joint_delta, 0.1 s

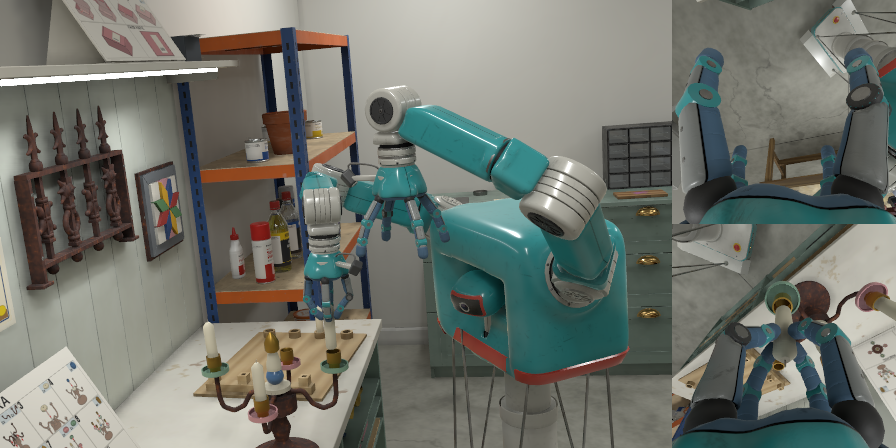R joints 113 27 -81 80 112 -90 98, 440 8 306, 3 -1 -100, 92 -39 3, 15, tips 0 -14 123, 14 0 123, 0 15 123, -15 0 123. L joints 122 72 -74 91 -54 115 -35, 384 275 490, 0 0 -100, 0 -100 0, 126, tips 0 73 123, 73 0 123, 0 -73 123, -73 0 123. Torso joints 444. Base. Camera 849 1381 774, -30 -93 -20, -94 32 -9

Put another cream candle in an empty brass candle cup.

R498496499501498503504485t500511495i483500491m499480489r517500491
